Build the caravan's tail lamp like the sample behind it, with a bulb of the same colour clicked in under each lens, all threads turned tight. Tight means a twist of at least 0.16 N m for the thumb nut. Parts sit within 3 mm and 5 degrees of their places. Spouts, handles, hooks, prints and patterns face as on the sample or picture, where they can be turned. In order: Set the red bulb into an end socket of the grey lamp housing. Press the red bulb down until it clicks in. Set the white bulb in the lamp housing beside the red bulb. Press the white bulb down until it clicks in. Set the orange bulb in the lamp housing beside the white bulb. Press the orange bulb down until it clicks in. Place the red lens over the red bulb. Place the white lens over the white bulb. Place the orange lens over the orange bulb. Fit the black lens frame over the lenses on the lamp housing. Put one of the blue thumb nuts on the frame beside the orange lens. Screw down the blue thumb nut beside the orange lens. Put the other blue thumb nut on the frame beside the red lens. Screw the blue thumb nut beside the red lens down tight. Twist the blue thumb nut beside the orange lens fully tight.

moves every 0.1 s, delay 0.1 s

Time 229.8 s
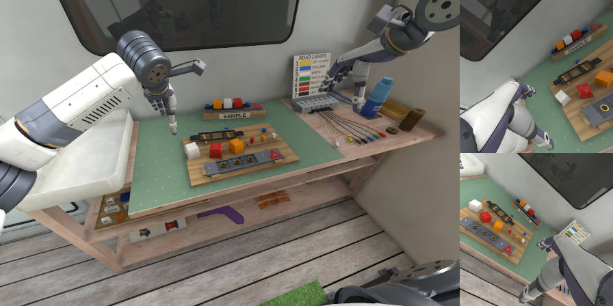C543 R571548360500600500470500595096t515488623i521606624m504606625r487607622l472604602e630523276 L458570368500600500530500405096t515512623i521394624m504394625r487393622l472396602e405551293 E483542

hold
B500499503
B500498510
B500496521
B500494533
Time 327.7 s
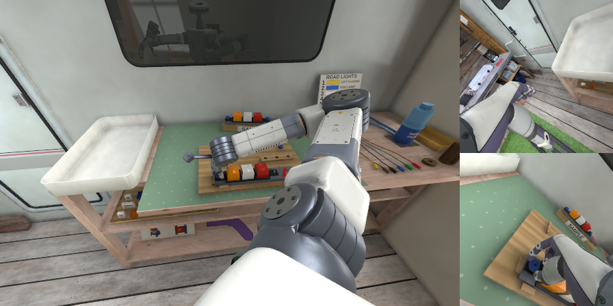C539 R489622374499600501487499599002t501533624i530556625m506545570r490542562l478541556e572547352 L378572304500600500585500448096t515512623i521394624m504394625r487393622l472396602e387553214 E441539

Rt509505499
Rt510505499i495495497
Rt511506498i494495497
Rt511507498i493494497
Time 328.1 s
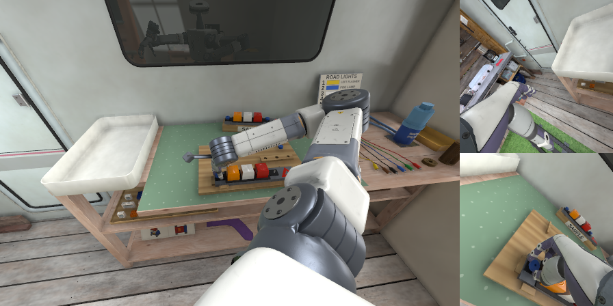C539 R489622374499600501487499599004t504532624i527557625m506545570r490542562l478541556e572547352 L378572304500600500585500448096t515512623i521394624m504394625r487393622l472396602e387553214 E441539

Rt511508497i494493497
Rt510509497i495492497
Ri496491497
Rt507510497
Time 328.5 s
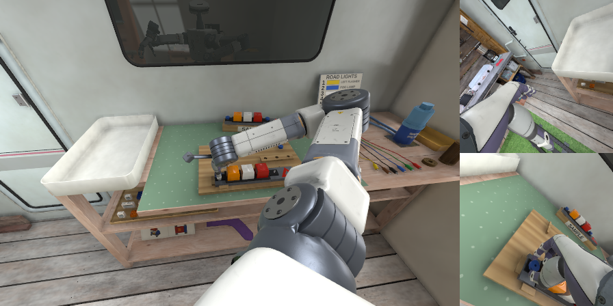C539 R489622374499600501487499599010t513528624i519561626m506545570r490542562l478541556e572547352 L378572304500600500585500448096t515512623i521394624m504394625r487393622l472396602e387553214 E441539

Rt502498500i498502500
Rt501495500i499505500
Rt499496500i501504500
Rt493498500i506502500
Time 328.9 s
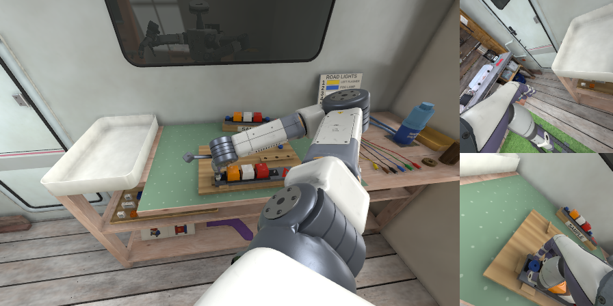C539 R489622374499600501487499599014t517526624i515564626m506545570r490542562l478541556e572547352 L378571304500600500585500448096t515512623i521394624m504394625r487393622l472396602e387553214 E441539

Rt487503500i512498500
Rt485507500i514494500
Rt490508500i510492500
Rt498509500i502492499
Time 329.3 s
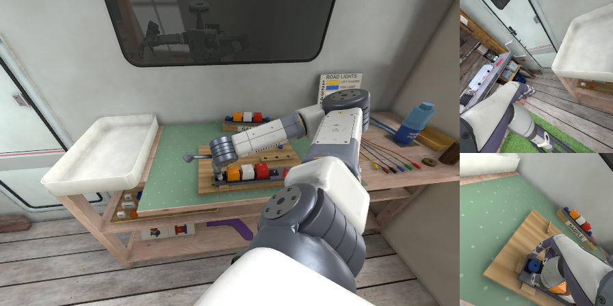C539 R489622374499600501487499599013t504526624i527564626m506545570r490542562l478541556e572547352 L378572304500600500585500448096t515512623i521394624m504394625r487393622l472396602e387553214 E441539

Rt505510499i496490498
Rt508510499i493490497
Rt509506499i495493498
hold
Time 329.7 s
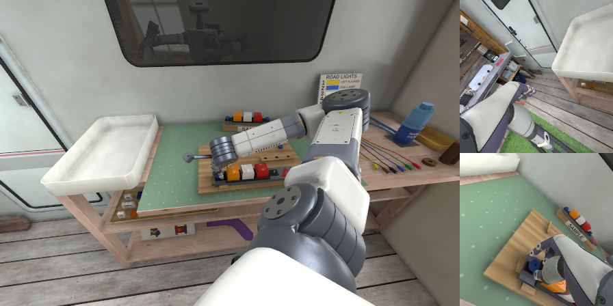C539 R489622373499600501487499599001t502534624i529555625m506545570r490542562l478541556e572547352 L378571304500600500585500448096t515512623i521394624m504394625r487393622l472396602e387553214 E441539

Rt509505499i495494497
Rt510506499i494494497
Rt511506498i493494497
Rt511507498i493493497
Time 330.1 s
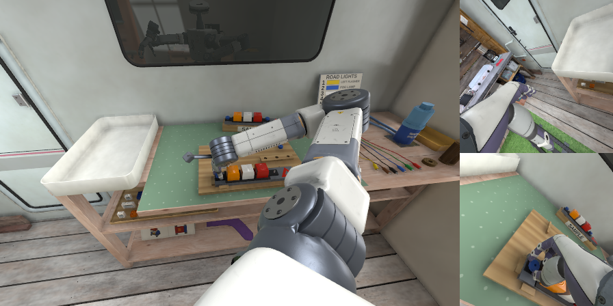C539 R489622374499600501487499599004t504531624i527557626m506545570r490542562l478541556e572547351 L378571304500600500585500448096t515512623i521394624m504394625r487393622l472396602e387553214 E441539

Rt511508497i494492496
Rt509510497i495491497
Rt507511497i498491497
Rt502500500i498501500
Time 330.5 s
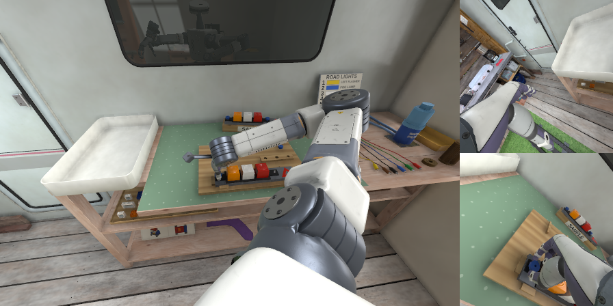C539 R489622374499600501487499599010t515528624i517561626m506545570r490542562l478541556e572547351 L378572304500600500585500448096t515512623i521394624m504394625r487393622l472396602e387553214 E441539

Rt501496500i499504500
Rt500496500i499504500
Rt496497500i504503500
Rt489501500i510500500
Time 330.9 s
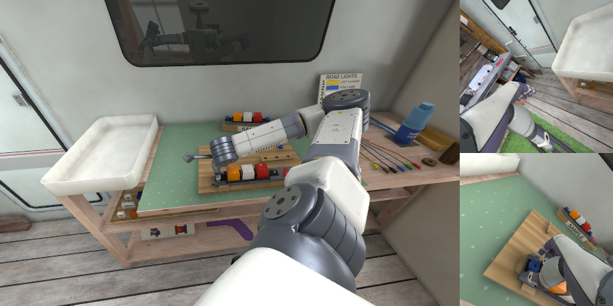C539 R489622374499600501487499599015t517525624i515565626m506545570r490542562l478541556e572547352 L378572304500600500585500448096t515512623i521394624m504394625r487393622l472396602e387553214 E441539

Rt485505500i514495500
Rt487508499i513493499
Rt494508499i505492499
Rt503509499i498491498
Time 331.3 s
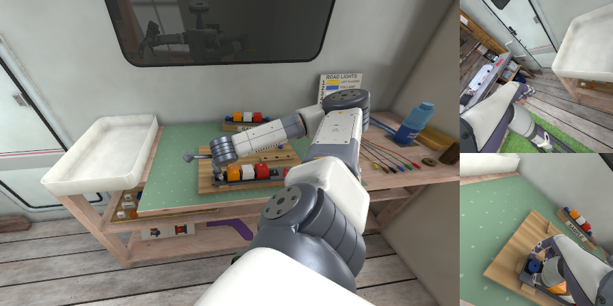C539 R489622374499600501487499599012t504526625i528563626m506545570r490542562l478541556e572547352 L378571304500600500585500448096t515512623i521394624m504394625r487393622l472396602e387553214 E441539

Rt508510499i494490498
Rt509507500i494493498
Rt509506500
hold
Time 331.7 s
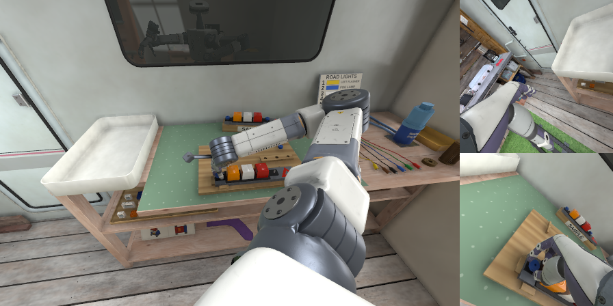C539 R489622374499600501487499599002t503533624i528555625m506545570r490542562l478541556e572547352 L378571304500600500585500448096t515512623i521394624m504394625r487393622l472396602e387553214 E441539

Rt509507499i495495498
Rt510507498i494495497
Rt512507497i494495497
Rt511508497i494493497
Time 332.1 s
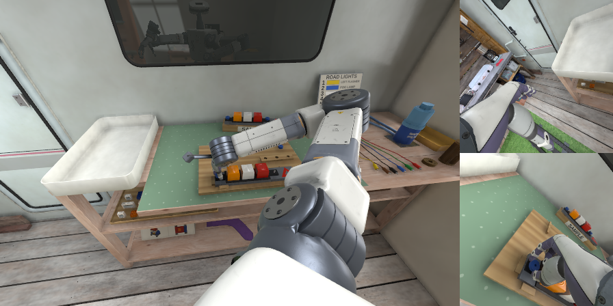C539 R489622374499600501487499599006t506530625i524559626m506545570r490542562l478541556e572547352 L378572304500600500585500448096t515512623i521394624m504394625r487393622l472396602e387553214 E441539

Rt510509497i495492497
Rt508510497i496491497
Rt504500500i497500500
Rt502498500i498503500
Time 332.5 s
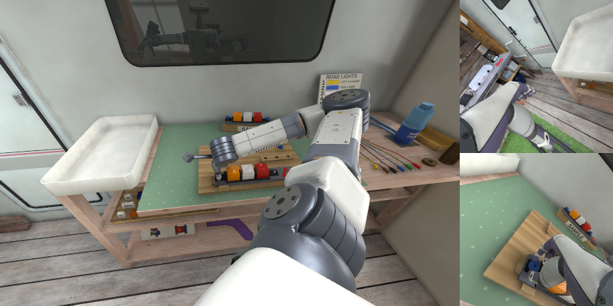C539 R489622374499600501487499599010t515528624i517562626m506545570r490542562l478541556e572547351 L378572304500600500585500448096t515512623i521394624m504394625r487393622l472396602e387553214 E441539

Rt501496500i499504500
Rt499497500i502503500
Rt492499500i508501500
Rt486503500i513497500
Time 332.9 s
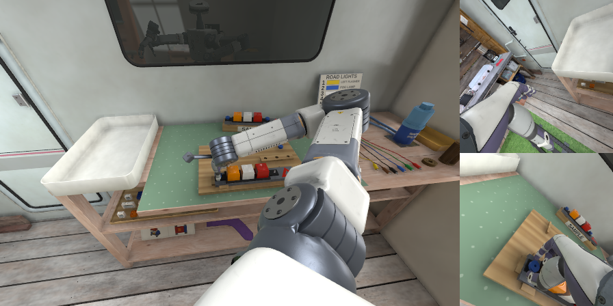C539 R489622374499600501487499599016t516524624i515565626m506545570r490542562l478541556e572547352 L378571304500600500585500448096t515512623i521394624m504394625r487393622l472396602e387553214 E441539

Rt485507500i514493500
Rt491508499i508492499
Rt500509499i501492498
Rt507510499i495490498
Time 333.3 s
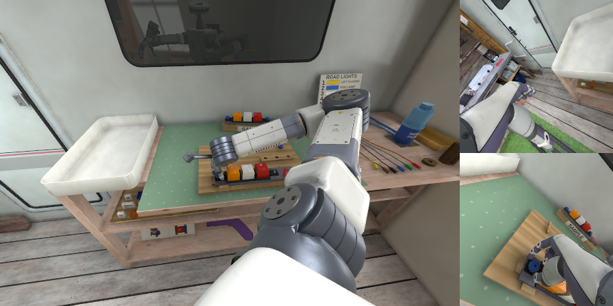C539 R489622374499600501487499599008t500529624i531560626m506545570r490542562l478541556e572547352 L378572304500600500585500448096t515512623i521394624m504394625r487393622l472396602e387553214 E441539

Rt509510499i494490498
Rt509506500i495494499
Ri495495498
Rt509506499i495495497
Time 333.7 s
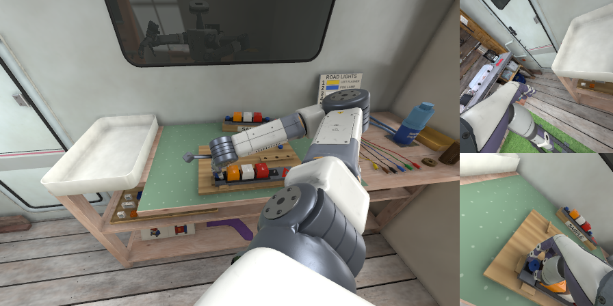C539 R489622374499600501487499599001t503533624i529554625m506545570r490542562l478541556e572547352 L378571304500600500585500448096t515512623i521394624m504394625r487393622l472396602e387553214 E441539

Rt510506498i494495497
Rt511506498i494495497
Rt511507498i493494497
Rt510509497i494493497
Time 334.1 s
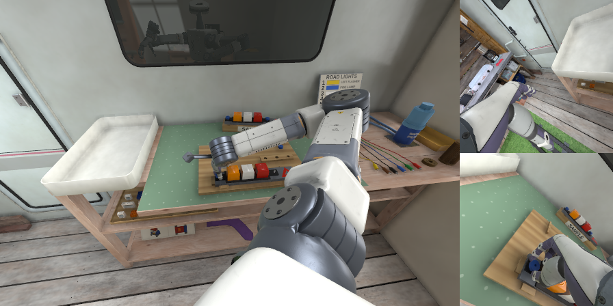C539 R489622374499600501487499599007t507530624i523559626m506545570r490542562l478541556e572547352 L378572304500600500585500448096t515512623i521394624m504394625r487393622l472396602e387553214 E441539

Rt509510497
Rt507511497
Rt503499500i498501500
Rt502496500i499504500
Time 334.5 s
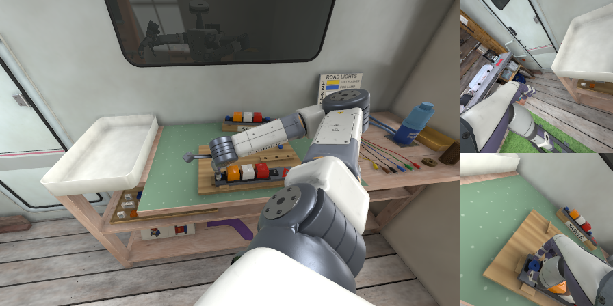C539 R489622374500600501487499599010t515528624i516562626m506545570r490542562l478541556e572547351 L378571304500600500585500448096t515512623i521394624m504394625r487393622l472396602e387553214 E441539

Rt500496500
Rt495497500i505502500
Rt488501500i511499500
Rt485506500i514495500
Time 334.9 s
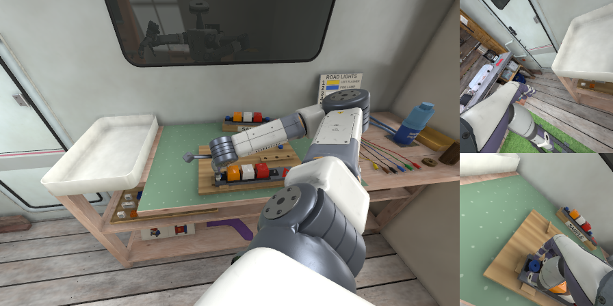C539 R489622374500600501487499599016t515524624i517565626m506545570r490542562l478541556e572547352 L378572304500600500585500448096t515512623i521394624m504394625r487393622l472396602e387553214 E441539

Rt489508500i511493500
Rt496509499i504492499
Rt504509499i497490498
Rt508510499i494489497
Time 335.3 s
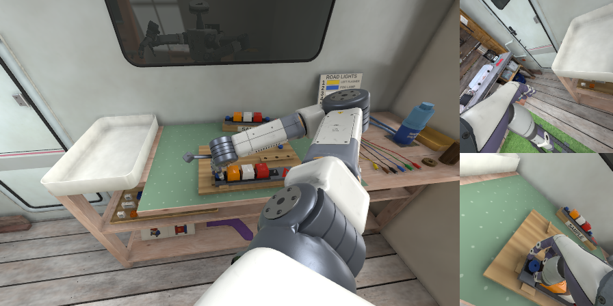C539 R489622374499600501487499599006t501531624i531559626m506545570r490542562l478541556e572547352 L378572304500600500585500448096t515512623i521394624m504394625r487393622l472396602e387553214 E441539

Rt509507500i495493498
Ri495495498
Rt509506499
Rt510506498i495495497
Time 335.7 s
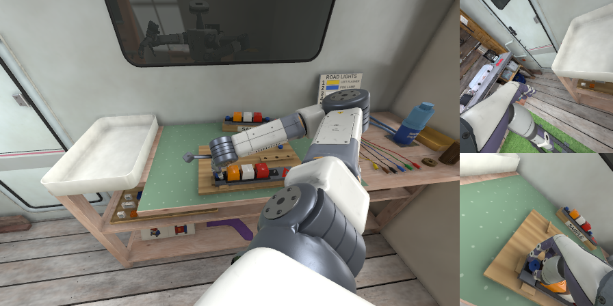C539 R489622373499600501487499599002t503532625i528555625m506545570r490542562l478541556e572547352 L378571304500600500585500448096t515512623i521394624m504394625r487393622l472396602e387553214 E441539

Rt510506498i494495497
Rt511507497i493495497
Rt510508497i493494497
Rt509509497i495492497
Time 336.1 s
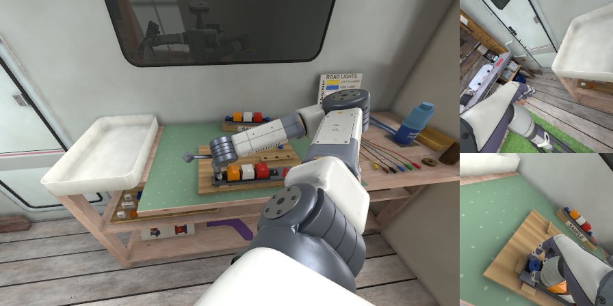C539 R489622374499600501487499599008t509529624i522560625m506545570r490542562l478541556e572547351 L378572304500600500585500448096t515512623i521394624m504394625r487393622l472396602e387553214 E441539

Rt507510497
Rt503500500i498501500
Rt502497500i499504500
Rt501496500i498505500
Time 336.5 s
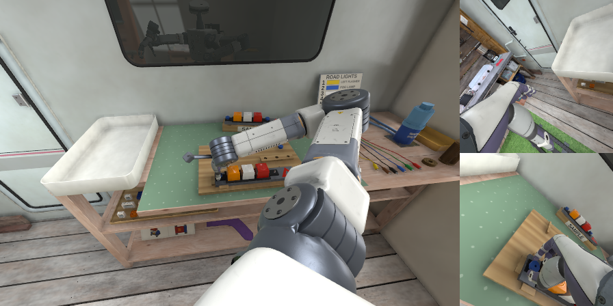C539 R489622374499600501487499599011t516527624i516562625m506545570r490542562l478541556e572547351 L378571304500600500585500448096t515512623i521394624m504394625r487393622l472396602e387553214 E441539

Rt497497500i502503500
Rt490500500i508500500
Rt485504500i514496500
Rt486507500i514493500
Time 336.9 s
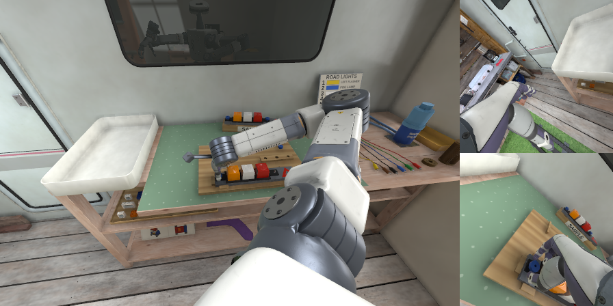C539 R489622374499600501487499599016t515524624i517566625m506545570r490542562l478541556e572547352 L378572304500600500585500448096t515512623i521394624m504394625r487393622l472396602e387553214 E441539

Rt493508500i507492500
Rt501509500i499491499
Rt507510499i494490497
Rt509510499i494491497
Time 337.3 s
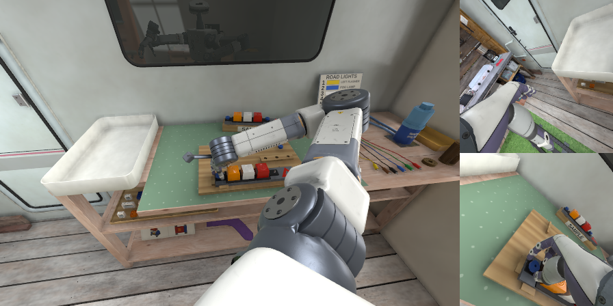C539 R489622374499600501487499599004t500532624i531557626m506545570r490542562l478541556e572547352 L378572304500600500585500448096t515512623i521394624m504394625r487393622l472396602e387553214 E441539

Rt509506499i496495498
Rt509506499i495495498
Rt510506499i495495498
Rt510506498i494495497
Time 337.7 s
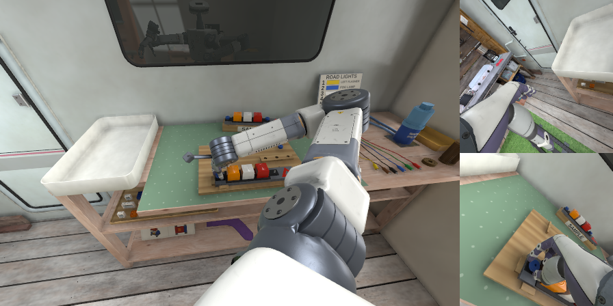C539 R489622373499600501487499599003t503532624i527556625m506545570r490542562l478541556e572547352 L378571304500600500585500448096t515512623i521394624m504394625r487393622l472396602e387553214 E441539

Rt511507498i494495497
Rt512508497i494494497
Rt510509497i494492497
Rt508510497
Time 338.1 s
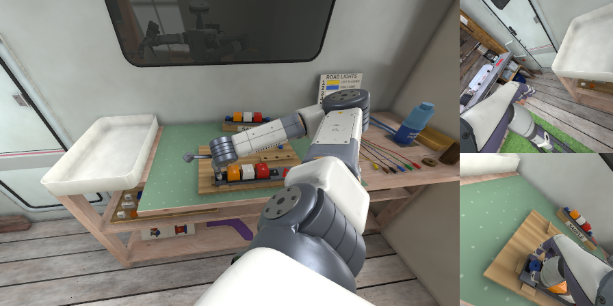C539 R489622374499600501487499599009t511529624i521560626m506545570r490542562l478541556e572547351 L378572304500600500585500448096t515512623i521394624m504394625r487393622l472396602e387553214 E441539

hold
Rt502498500i499503500
Rt500495500i499505500
Rt499496500i501505500
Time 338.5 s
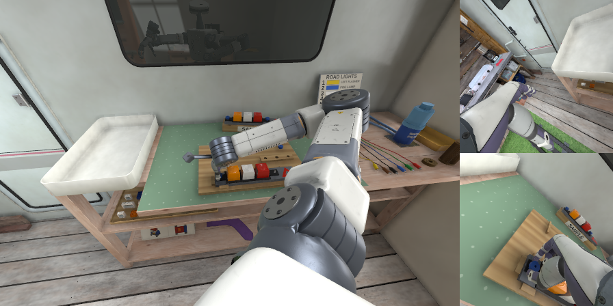C539 R489622374499600501487499599011t517527624i515562625m506545570r490542562l478541556e572547351 L378572304500600500585500448096t515512623i521394624m504394625r487393622l472396602e387553214 E441539

Rt493498500i506502500
Rt487503500i512498500
Rt484507500i514494500
Rt490508500i510492500
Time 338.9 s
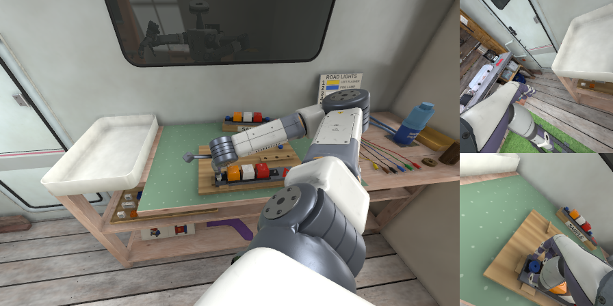C539 R489622374499600501487499599016t513524624i519566625m506545570r490542562l478541556e572547352 L378572304500600500585500448096t515512623i521394624m504394625r487393622l472396602e387553214 E441539

Rt498508499i502492499
Rt505510499i495490498
Rt508511498i493490497
Rt509507499i496494498
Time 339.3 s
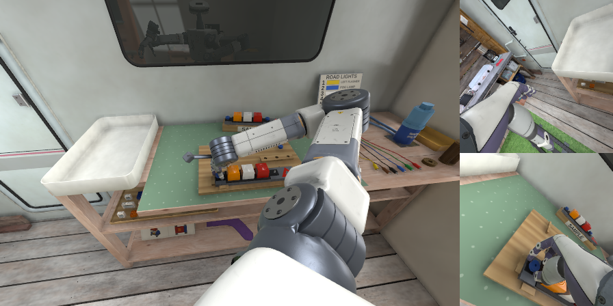C539 R489622374499600501487499599004t501531624i530557625m506545570r490542562l478541556e572547352 L378572304500600500585500448096t515512623i521394624m504394625r487393622l472396602e387553214 E441539

Ri496495498
Rt509506499
Rt510507499i495496498
Rt510507498i494495497
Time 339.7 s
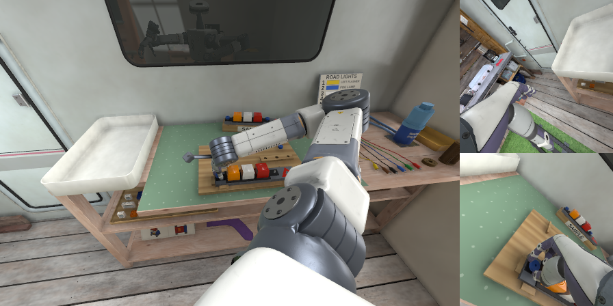C539 R489622373499600501487499599003t504531624i527555625m506545570r490542562l478541556e572547352 L378571304500600500585500448096t515512623i521394624m504394625r487393622l472396602e387553214 E441539

Rt511508497i494495497
Rt511509497i494493497
Rt510510497i495492497
hold
